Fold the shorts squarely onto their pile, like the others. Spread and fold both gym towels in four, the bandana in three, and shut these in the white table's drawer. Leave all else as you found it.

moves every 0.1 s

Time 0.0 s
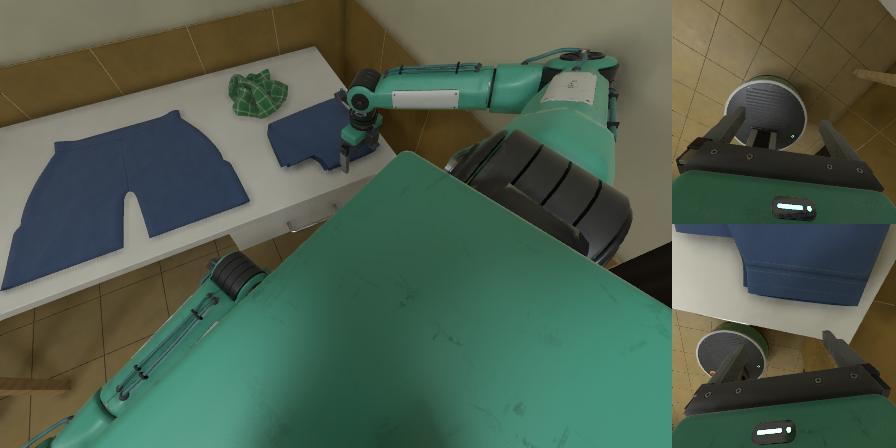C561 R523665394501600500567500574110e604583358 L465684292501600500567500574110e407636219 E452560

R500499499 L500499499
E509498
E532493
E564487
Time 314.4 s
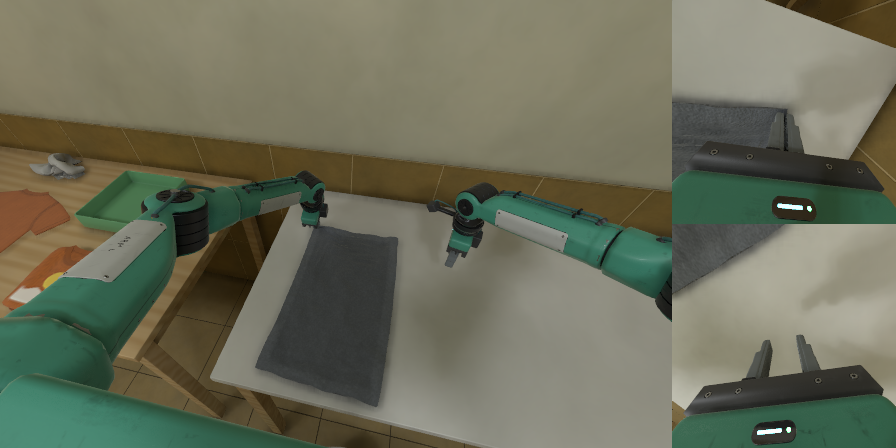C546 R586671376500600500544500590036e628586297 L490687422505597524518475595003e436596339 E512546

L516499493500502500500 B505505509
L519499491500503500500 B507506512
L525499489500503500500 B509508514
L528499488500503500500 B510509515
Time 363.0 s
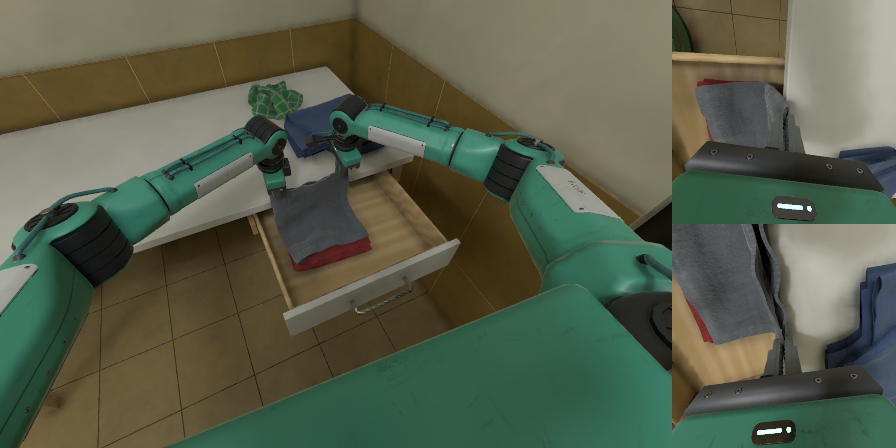C552 R508653414491598518458480589004e588591348 L465653393494598519469480593004e418587305 E480552

R500499498 L499498498
R501499496 L500499496
R502499494 L501499494
R503500492 L503500491501500500500
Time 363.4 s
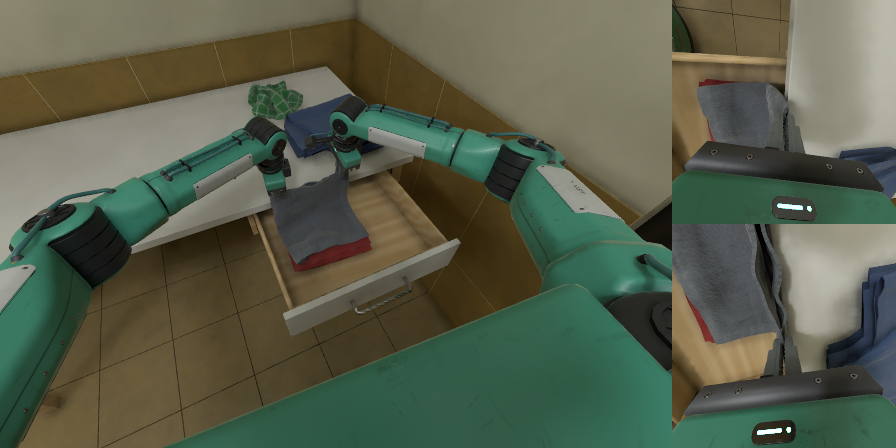C552 R509653413492598518458480589004e589591347 L465654392494598519469480593004e417587304 E480552

R504501489501500501500e508499498 L505500488
R506502485 L506501485501500500500
R507503484501500501500 L507502484502500501500e494503497
R507505483502500501500 L507504483502500501500e494503497
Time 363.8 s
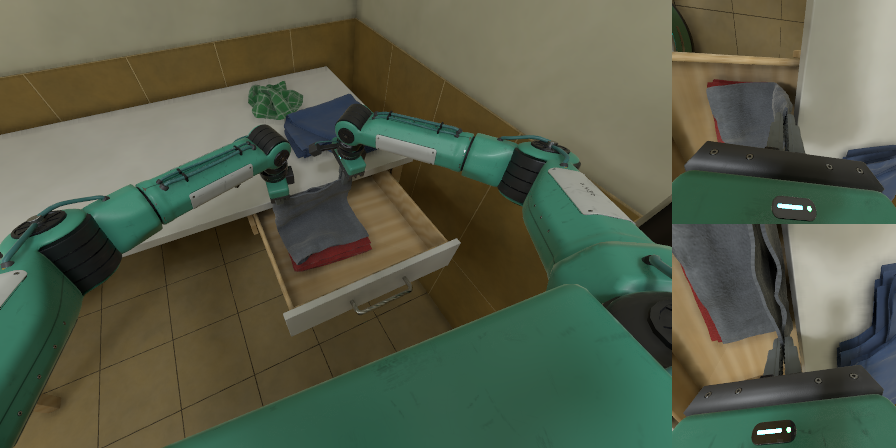C552 R512655408490598520459478588004e595592345 L468655387493597521469478593004e414589303 E480552

R506506484502500501500 L507505483502500500500e493504496
R507509484502500501500 L506508484502500500500
R506510484502500501500 L506509485502500501500
R507511485502500501500 L507511484503500501500
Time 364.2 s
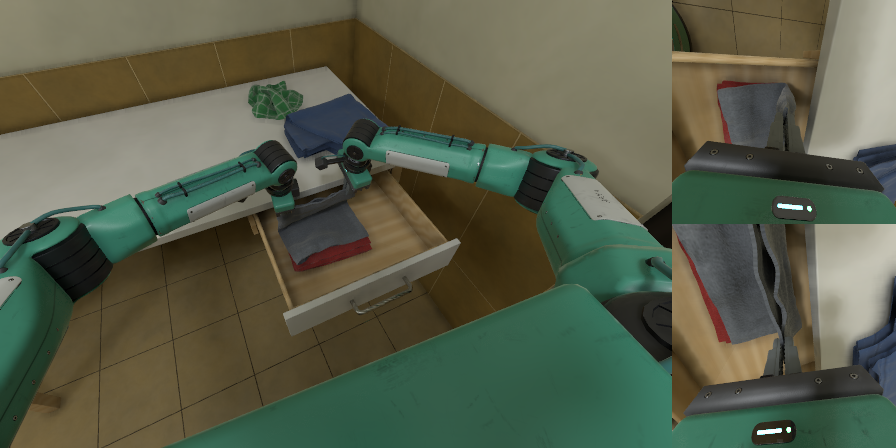C552 R515659401489597523459474587004e601594342 L471658380492597524470474592004e411591301 E480552

R506511485502500501500 L507511484503500501500
R506511486503500501500 L506511485502500501500
R506511486503500501500 L506511486502500501500
R506512486502500501500 L506512486503500501500
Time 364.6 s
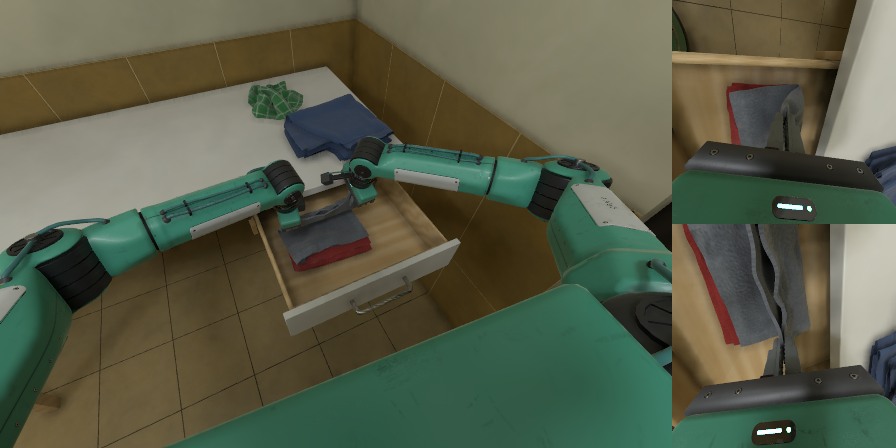C552 R518664395487595527459470586004e607596339 L474664374490596528470471591004e409595299 E480552

R505512487502500501500 L506512486503501500500
R505512488503500501500 L505513487503500500500e501515494
R505513487503500501500 L505513487503500501500e503522491
R505513488503500501500 L505513488503500501500e504526489
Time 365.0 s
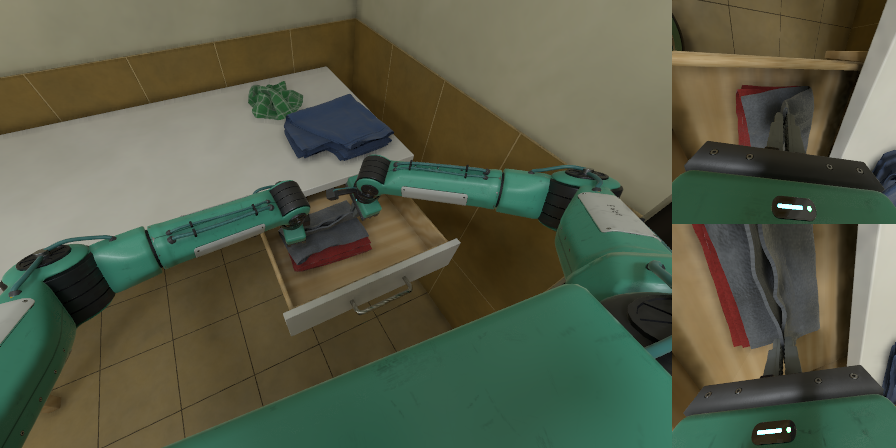C552 R520671390486594530460466585004e611598335 L477670369490594532471466590004e409601296 E480552

R505514488503500501500 L505514488503500501500e505527488
R505514489503500501500 L504514489503500501500e505526487
R504515490503500502500 L504514489503500501500e506525486
R504515491503500502500 L504514490503500501500e507525485
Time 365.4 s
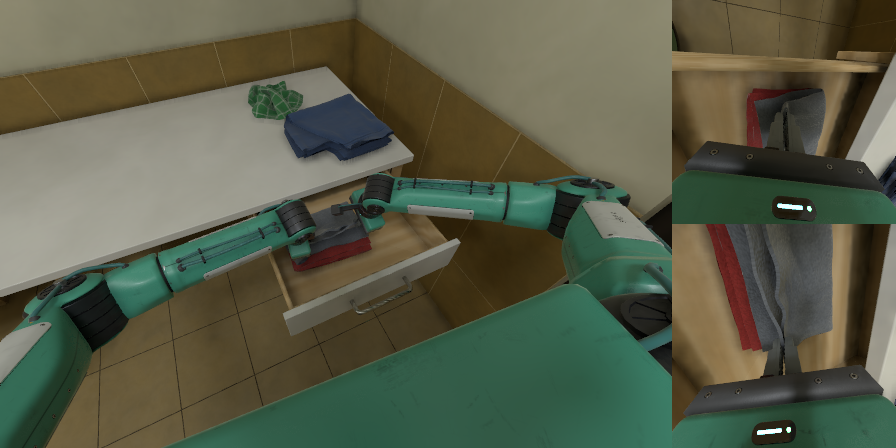C552 R522677386484592534460462584004e614601332 L479676364488593535471463588004e410613290 E480552

R504514492 L504514491503500501500e507524486
R503511493502500501500 L503512493503500501500e506519488
R502508495502501501500 L502509495503500501500e505514491
R501505496 L501505496e505511493
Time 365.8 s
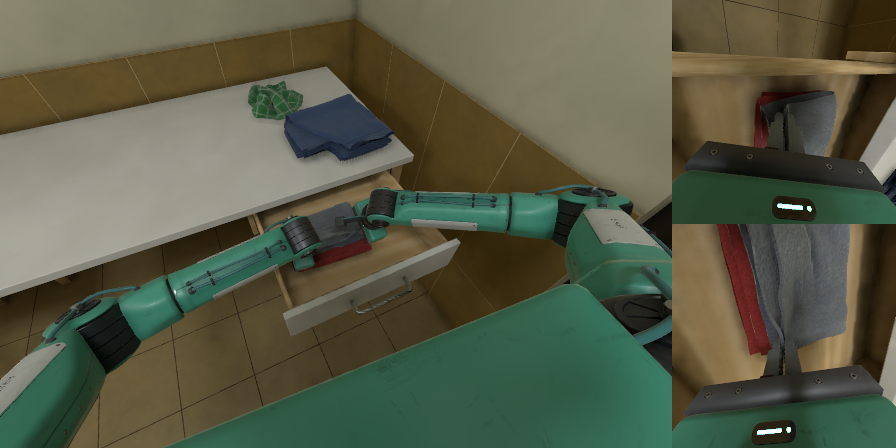C552 R524683383482591537462459583004e615603330 L481682361487591539472459587004e413621284 E480552

R500503497501500500500 L500503497e504509494
R500501498
hold
hold
hold
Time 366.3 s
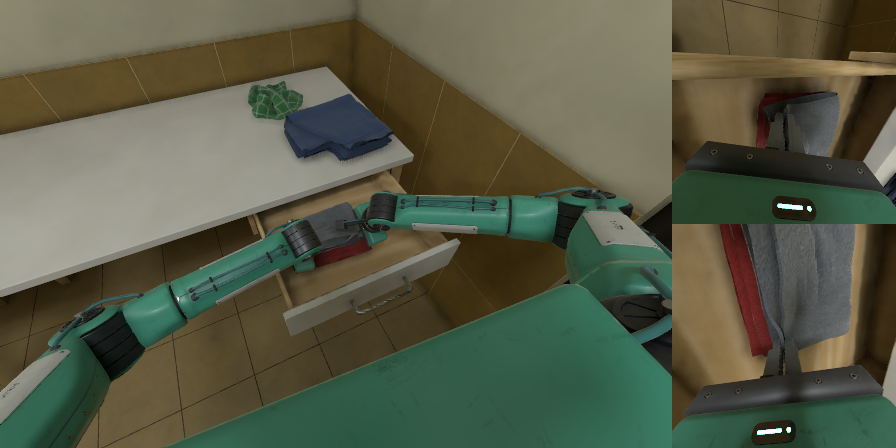C552 R524684382482591538462458582005e616604329 L481683361487591539472459586004e414624283 E480552

hold
hold
R500499500 L500498499
hold
L500499499
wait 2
R500497499499500499540 L501498498499500500540
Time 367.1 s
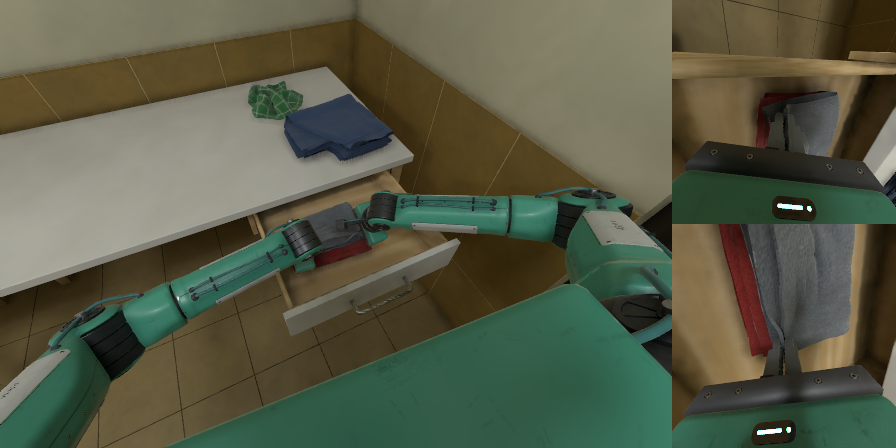C552 R524684383482591538461458582005e616604329 L481683361487591539472459586004e414624283 E480552

R501496498498500499540 L501496497498500499540e504505497
R501495498497500499531 L501495497497500499540e505508495
R500495497497500499500 L501495496497500499540e505507496
R500495497497500498500 L501495496497500499540e505505497
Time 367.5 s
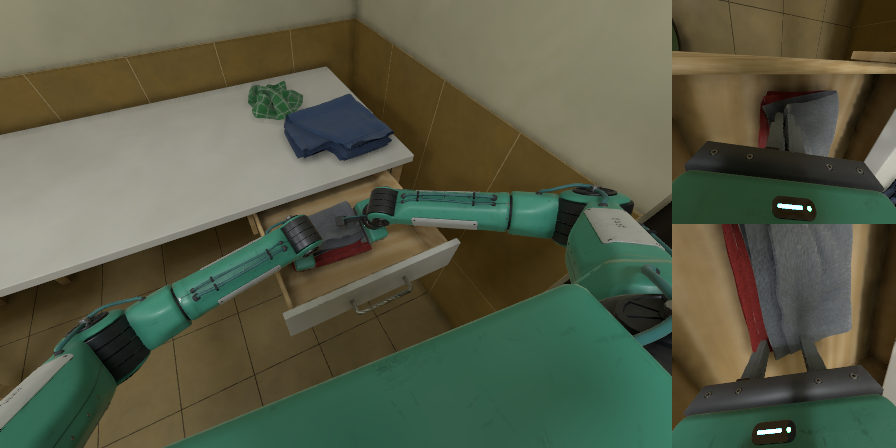C552 R524682382484593534461462584046e615603330 L481681360488593536471463588004e415626281 E480552

R500494497497500498500 L500495497497500499540e505505497
R500494497497500499500 L500494498497500499525e506505497
R501494498497500499500 L500495497497500499500e505504498
L500496498e503502499
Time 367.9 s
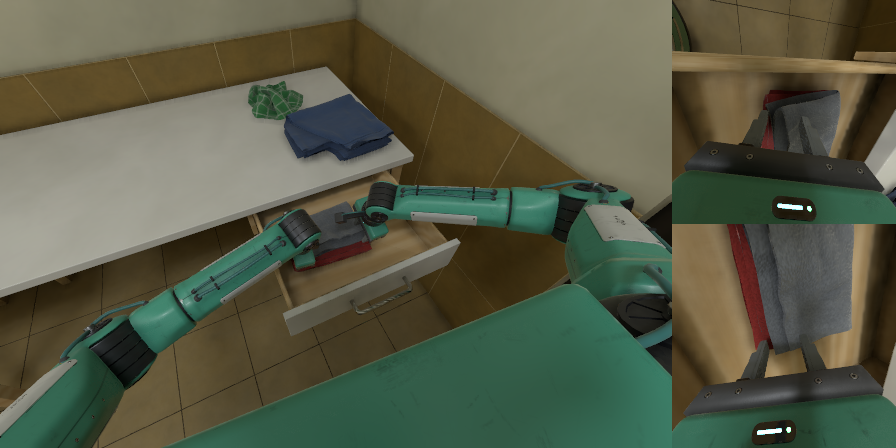C552 R525681381486594530460467586046e615601331 L482679359490595531471467590046e417628280 E480552

hold
R499499498
hold
hold
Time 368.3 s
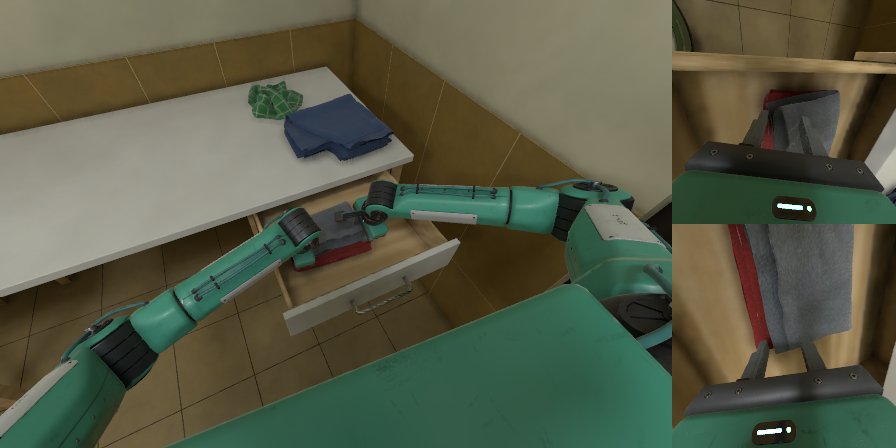C552 R525680381486595529460467586046e615601331 L482679359490595531471468590046e418628280 E480552

hold
R501483498499500499500 L500484497499500500500
R502467496 L501468496498500499500
R501461496499500499500 L500462496498501499500e496488509
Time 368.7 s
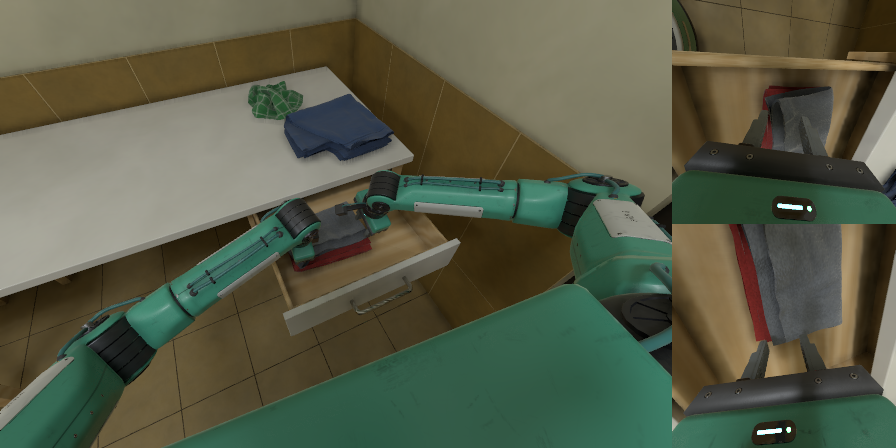C552 R525671380487595528460469586046e616598331 L482670358491595529471470591046e417627281 E480552

R499464496498500499500 L498465496e494488509
R498465497 L495466497500502500500e492488507
R497465497 L492466496500504500500e489489505
R496465497 L487466494500504500500e486489503
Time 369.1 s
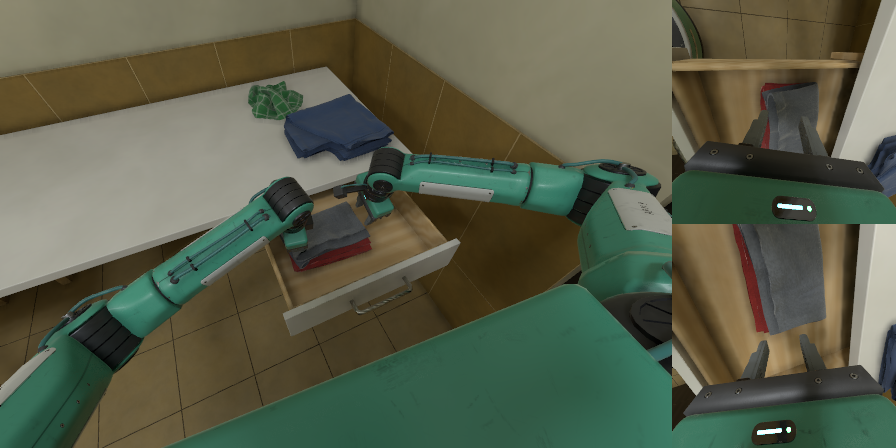C552 R524656380487596527460470587046e618592333 L480655357492595529475470592046e413622284 E480552

R496466497 L484468493500504500500e484489502
R496466497 L480468492500504500500e481488500
R495467498 L478469491500503500500e480488499
R494468498 L474470491499503500500
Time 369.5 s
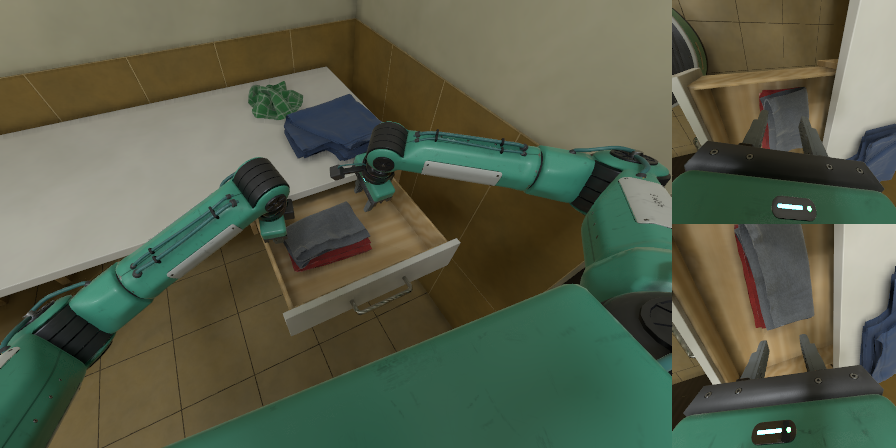C552 R523642379487596527460470587046e618587335 L471642354494595529480470593046e404617284 E480552

R493471498 L474472491499504500500
R496482499 L483483494
L494494497
R500499499
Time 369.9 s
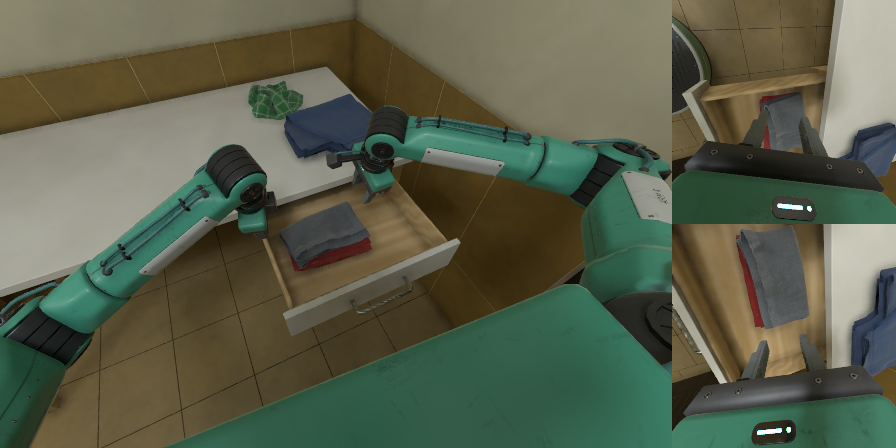C552 R522636379487596527460471587046e617585336 L465636352495596529482471594046e399614282 E480552

hold
hold
R499495498e499493502 L499495499e500495500
R499488498e499486502 L499488499e500488500
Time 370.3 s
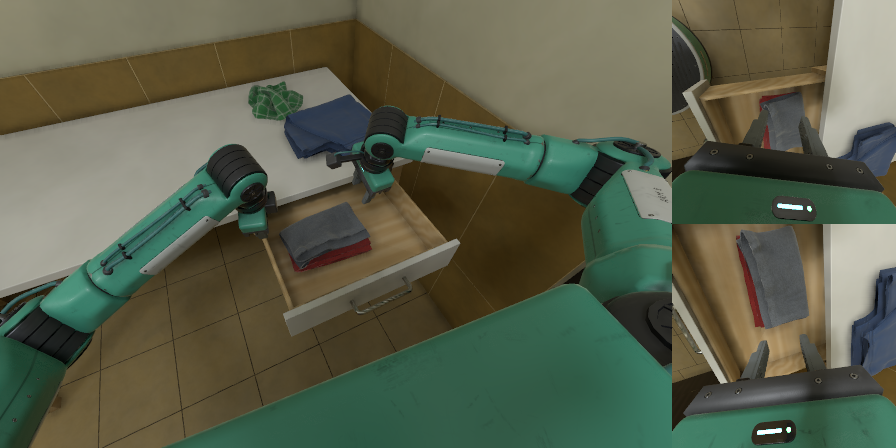C552 R521636379487596527460471587046e617585336 L465636352494596529482471594046e399615282 E480552

R500480499e499482501 L499481499e500481500
R500475499e499479501 L500476499e500478501
R500473499e498478501 L500473499e500477502
R499475499e498479501 L500475499e500478501
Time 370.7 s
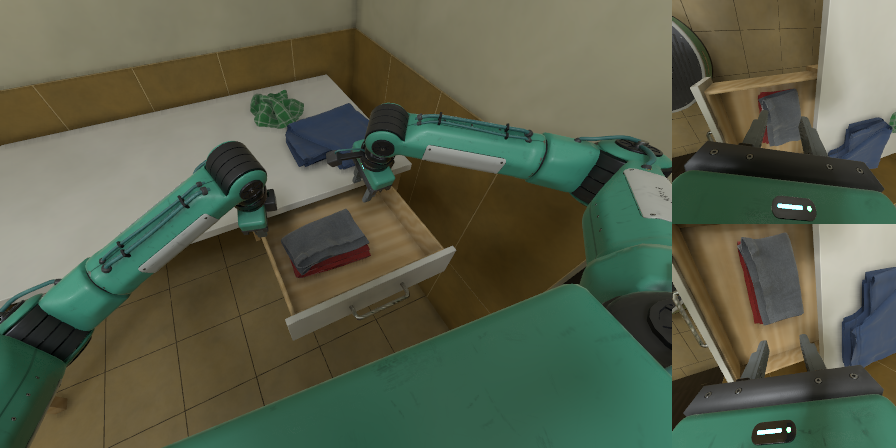C552 R521634379487596527460470587046e617585337 L465634352494596529482471594046e399614283 E480552

R499476499e498479501 L499477498e500479500
R499479498e498480501 L499479498e500480500
R500480498e499481501 L499480499e500480500
R500480499e499481501 L500481499e500480500
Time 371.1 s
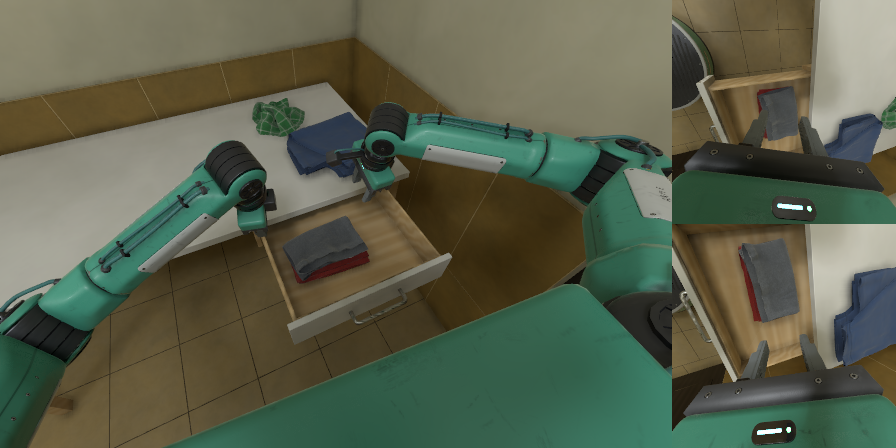C552 R522634379487596527460470587046e617585337 L465634352494596529482471594046e399614283 E480552

R499479499e498481501 L500479499e500480500
R499481499e498482501 L500481498e500481499
R499487499e498484500 L499487498e500484498
R500494498
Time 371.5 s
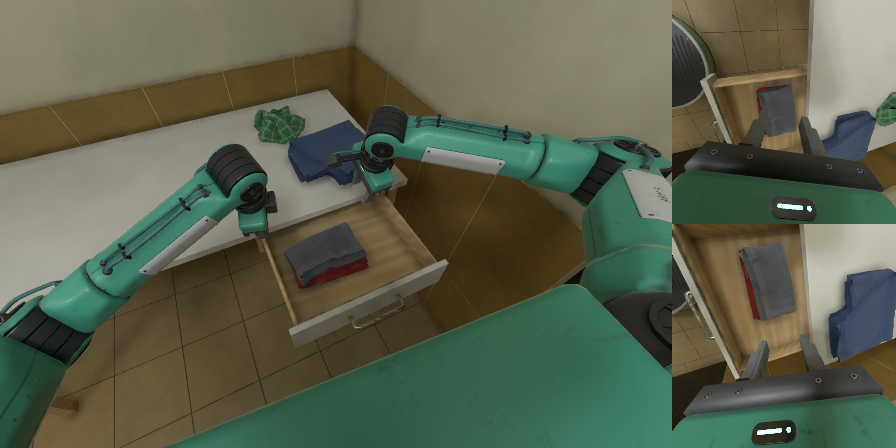C552 R521636379487596527460471587046e617585337 L465636352494596529482471594046e398614282 E480552

hold
hold
hold
R499498499 L500498499
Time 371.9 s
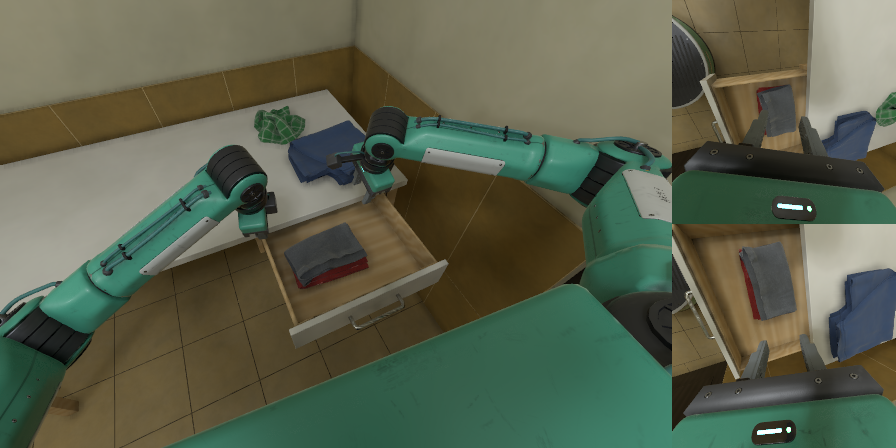C552 R522636379487596527460471587046e617584336 L465636352494596529482471594046e398614282 E480552

B501501500
B505504500
B513510501
B522517501
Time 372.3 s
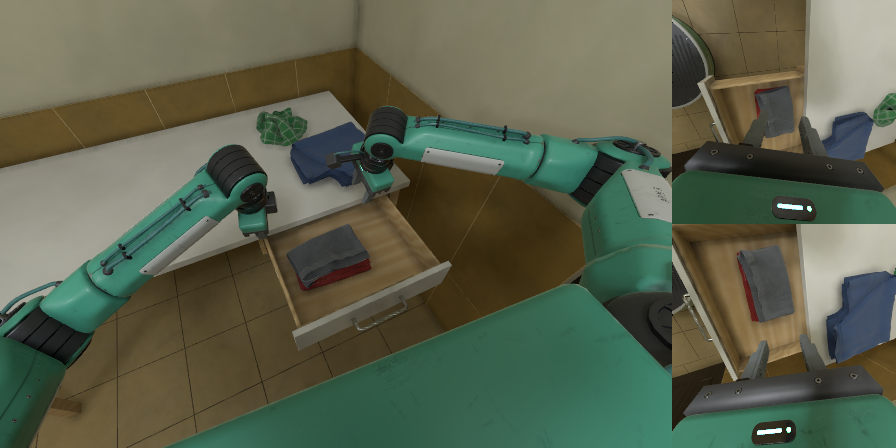C552 R520636379487595527460470587046e617585337 L464636353494596529482470594046e398614282 E480552

B531524502
B538529502
B543534502
B547537503
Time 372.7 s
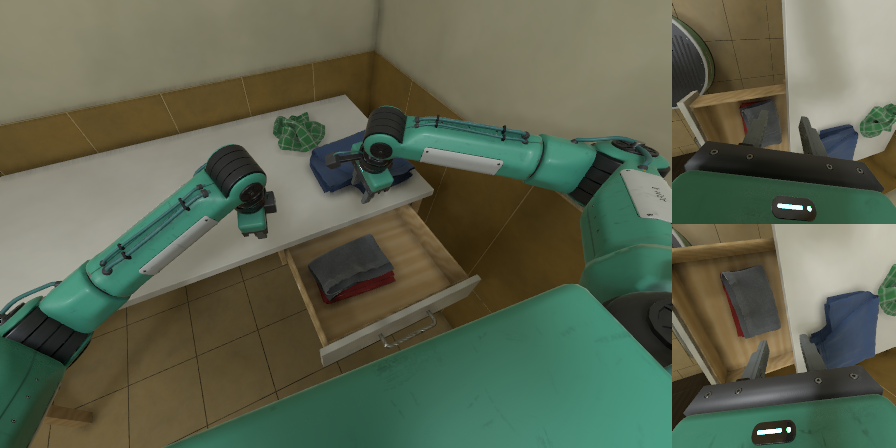C552 R521636379487596527460471587046e619584335 L464636352494596529482471594046e401614280 E480552

B550539503
B552540503
B551540503
B549538503
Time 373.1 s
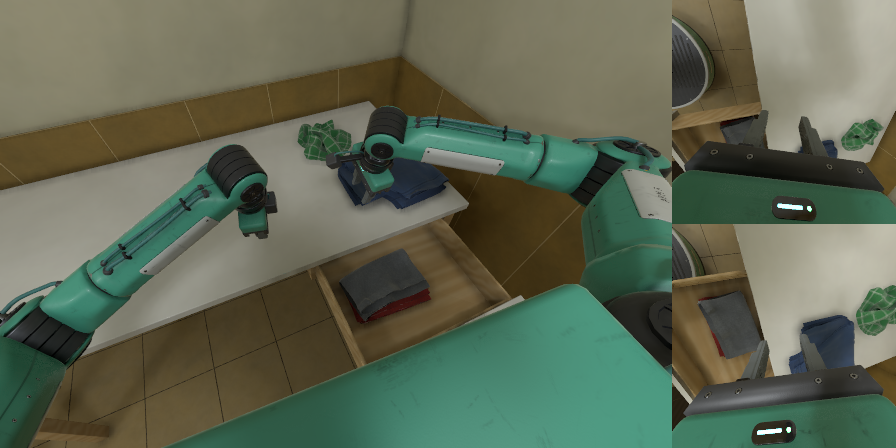C552 R521636379487596527460471587046e621584334 L465636352495596529482471594046e402614280 E480552

B546536503
B541532502
B534526502
B527521502
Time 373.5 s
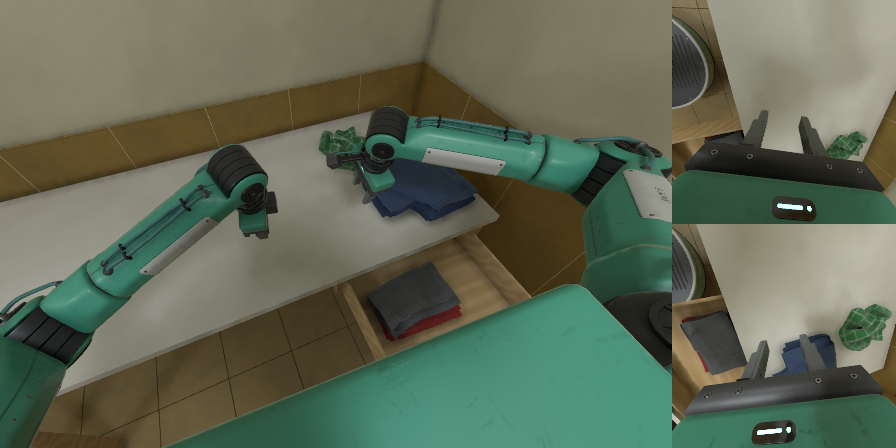C552 R522636378488596527460471587046e620584335 L465636352495596529482471594046e401614281 E480552

B519515501
B510508500
B505502500
B507499500
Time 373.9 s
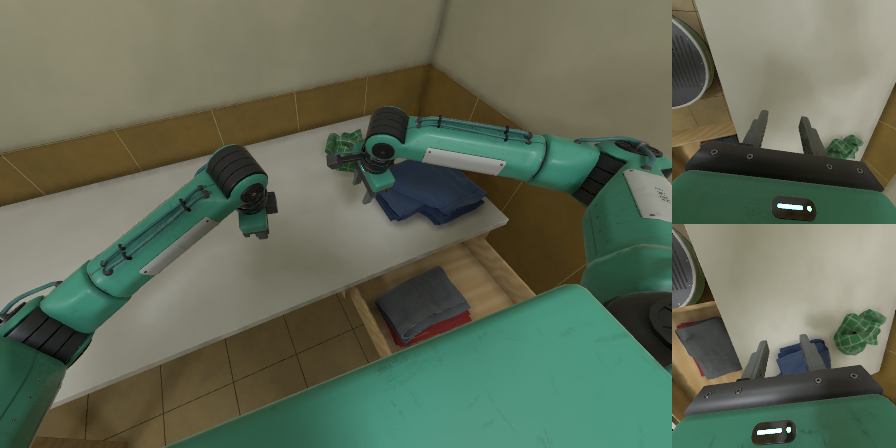C552 R522635379488596527460470587046e618584336 L465636352495596529482471594046e399614282 E480552

B515498500
B524498500
B532497501
B539497501
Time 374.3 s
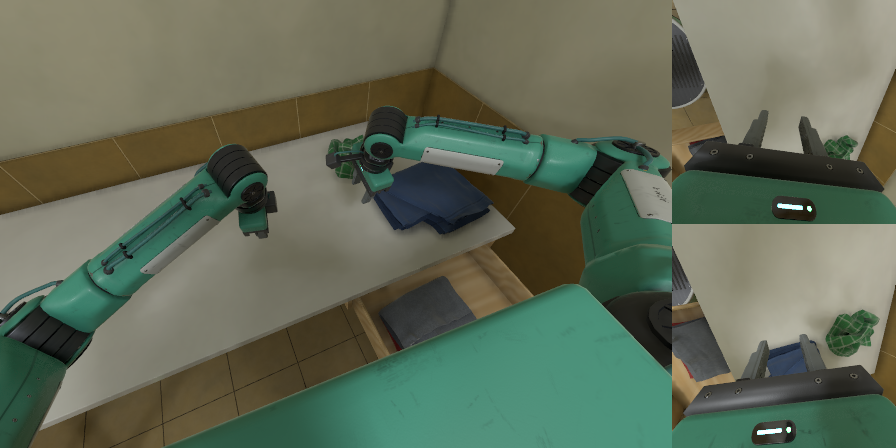C552 R521636379487596527460471587046e618585335 L465636353494596529482471594046e399614281 E480552

B543497501
B548496500
B551496501
B554496501
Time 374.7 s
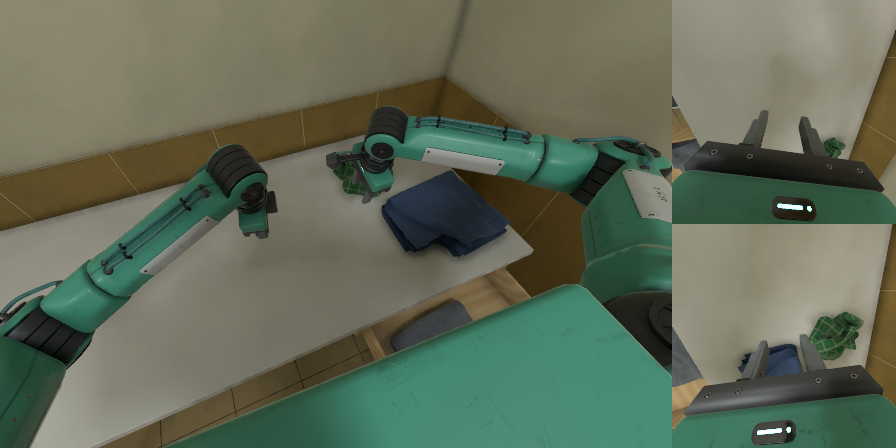C552 R521636379487596527460470587046e618584334 L465636353494596529482471594046e399614280 E480552

B554495501
B553495501
B552496501
B550496500
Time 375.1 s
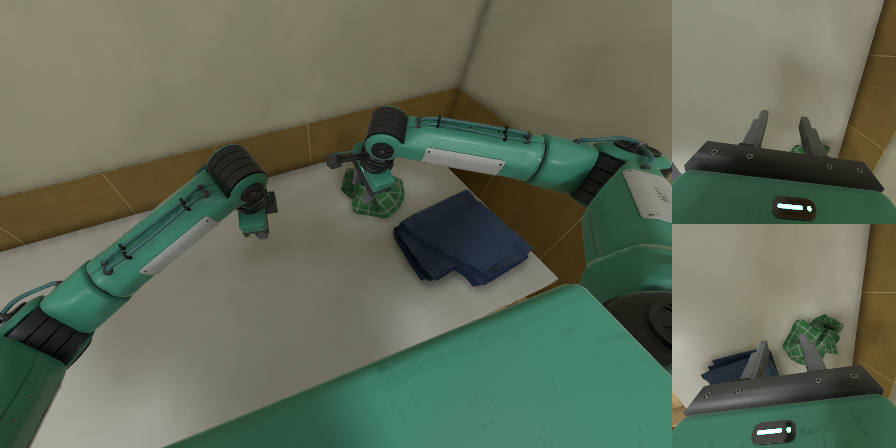C552 R521636379487596527460471587046e618584334 L465636352494596529482471594046e399614279 E480552

B545497501
B540497501
B534497501
B527498500
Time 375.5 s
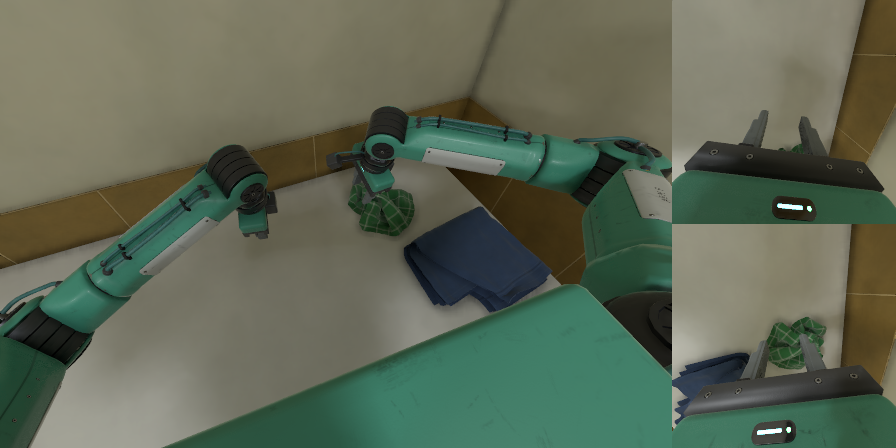C552 R522636378487596527460471587046e618584334 L465636352494596529482471594046e399614280 E480552

B519499500
B511499500
hold
hold
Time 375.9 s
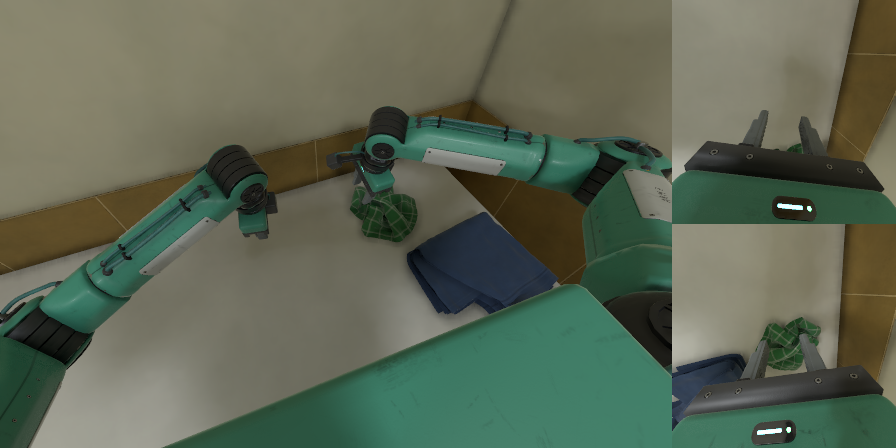C552 R522636378487596527460471587046e618584336 L465636352494596529482471594046e399614282 E480552

hold
hold
hold
hold
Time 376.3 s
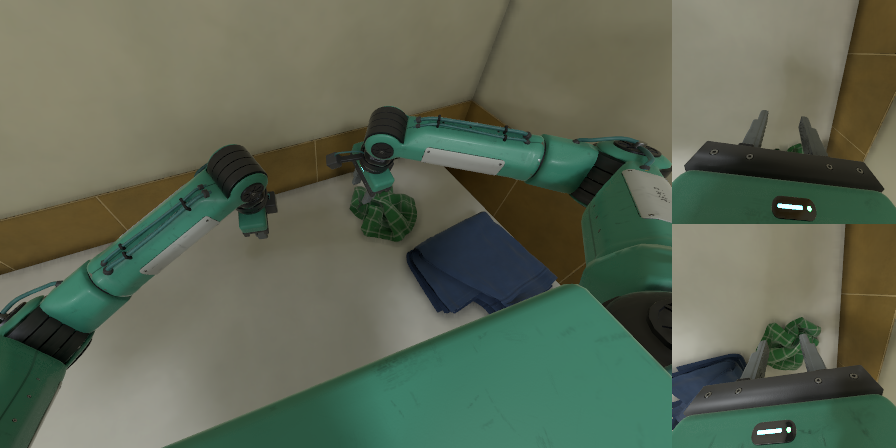C552 R521636379487596527460471587046e617584336 L465636352494596529482471594046e399614282 E480552

hold
hold
E495499
E478496
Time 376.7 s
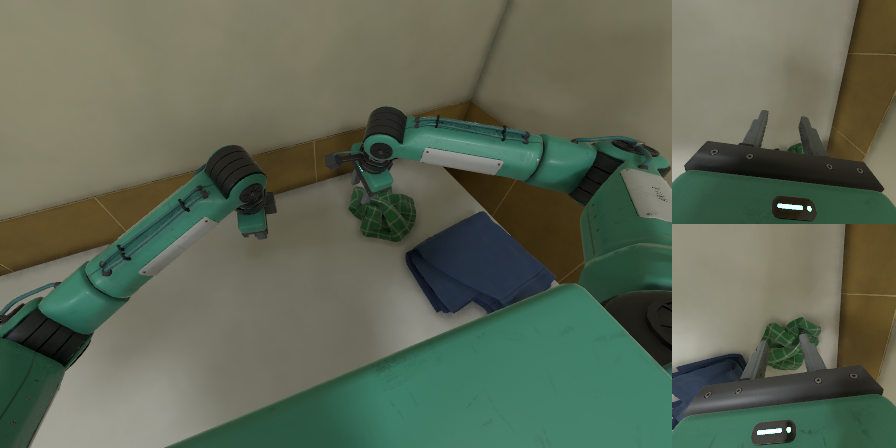C552 R520636379487596527459470586046e616584338 L464636352494596529481471594046e398614281 E479551

E455491
E443489
E452490
hold
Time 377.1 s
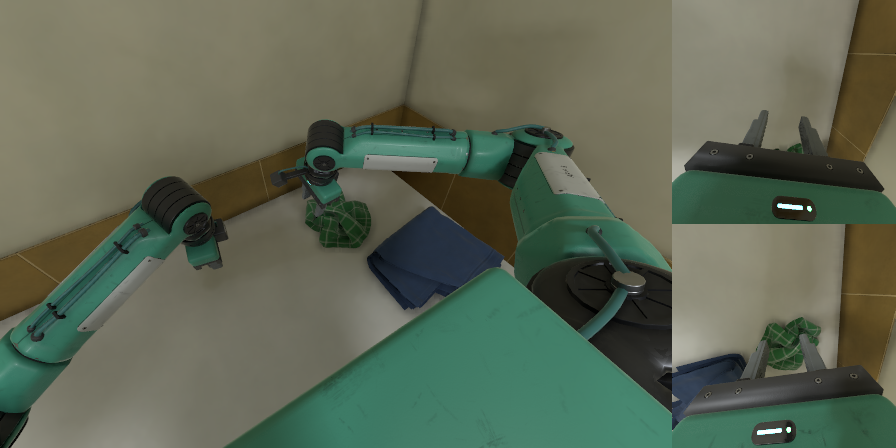C550 R489637378482596523442471576046e591585358 L439637340488596527462471588046e390615257 E467549

hold
hold
hold
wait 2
R501499500500501500494
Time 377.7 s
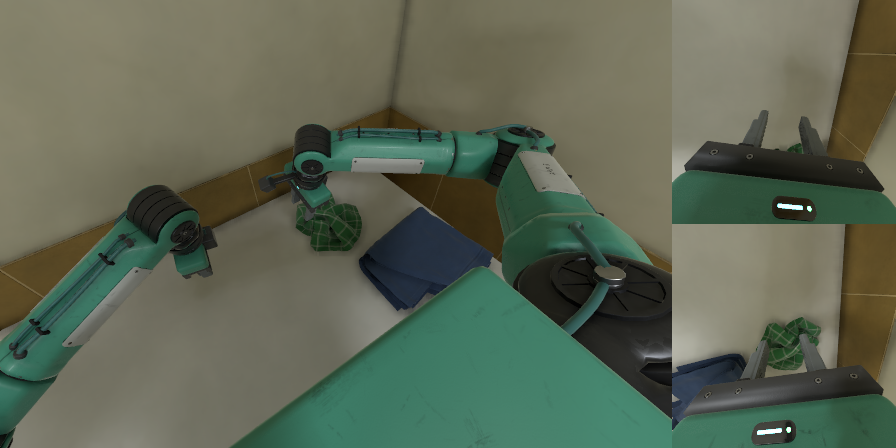C549 R485637378481596523440470574046e588585360 L437637338488596526460471587046e389615254 E466549

R507499506499507500500
R514499512498513499495
R517500515497516499500
R517500516497516499500
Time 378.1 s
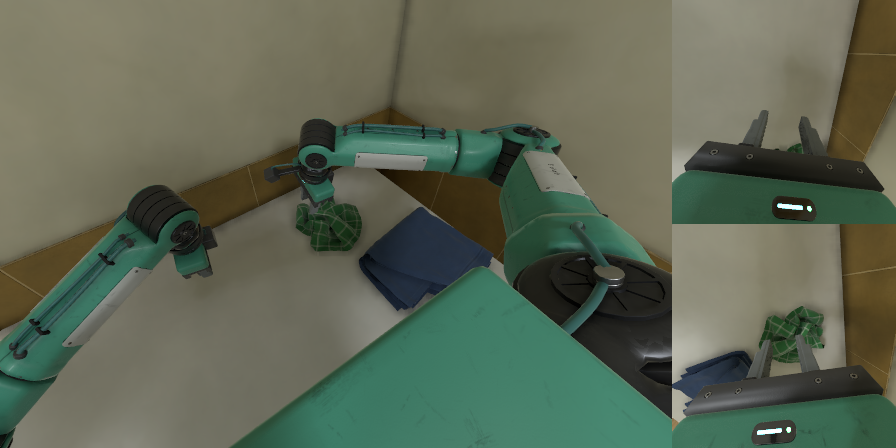C549 R490637383486596523453473584035e590585359 L437637338488596526460471587046e389615254 E466549

R517500516497516499500
R517500515497517499500
R517500516497517499500
R517501516497516499500
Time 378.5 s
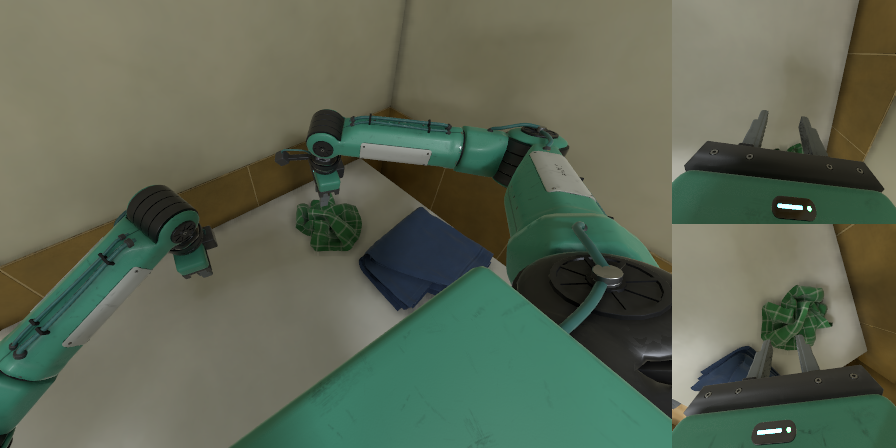C549 R497637390493598521475478594035e593584359 L437637338488596526460471587046e389615254 E466549

R517501516497516499500
R516500516497516499500
R516500516497516499500
R516501515497516499500
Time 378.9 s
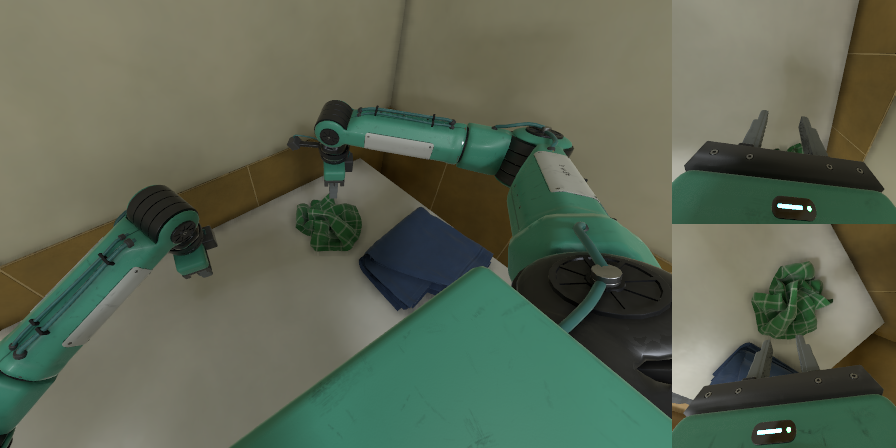C549 R505638398499599517499483599035e594584358 L437637338488596526460471587046e389615254 E466549

R516502515498516499500
R516503516498516500500
R516505517497517501500
R515507516497517502500e500500500
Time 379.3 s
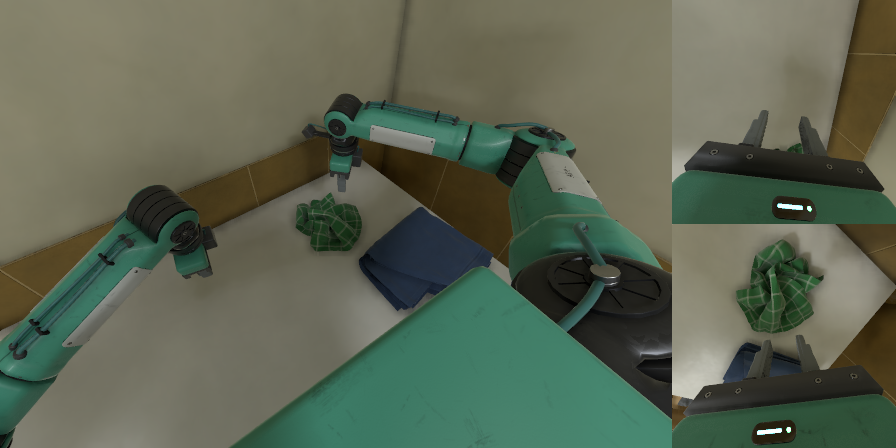C549 R512640406502599512524488596035e595584358 L437637338488596526460471587046e389615254 E466549

R515509516497516502500e500500500
R515510516497516501500
R515511517497516501500
R514513517497516502500
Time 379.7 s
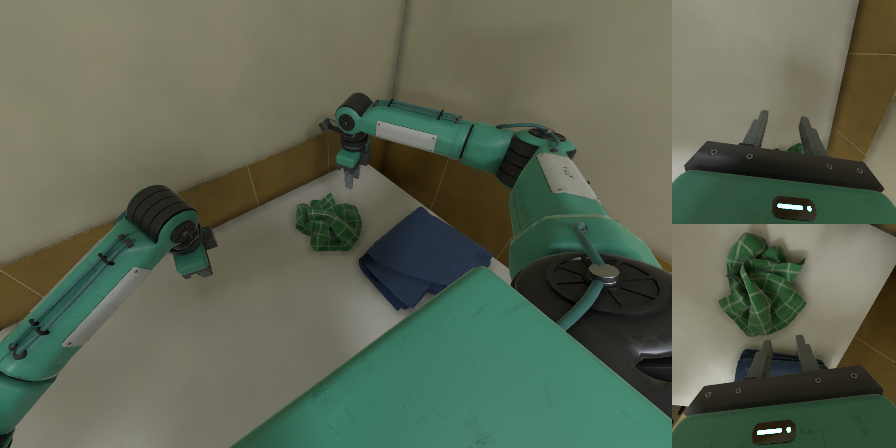C549 R519645414502600506547493588035e595585357 L436637338488596526460471587046e389615254 E466549

R515514517498516502500
R515515517498516501500
R514515516497516501500
R512515515497515502500
